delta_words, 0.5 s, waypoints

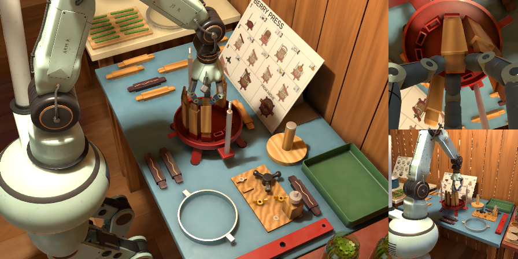R 28 917 976, 0 100 1, -81 -1 59, 14, tips 0 -17 146, 18 11 147, -6 3 142. Base. Camera 1136, -1 73 68, 100 1 0

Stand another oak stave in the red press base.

R right 1 down 2 near 10 cw 1 tipleft 1 close 14t500506498i493492497m500500500 B500500500
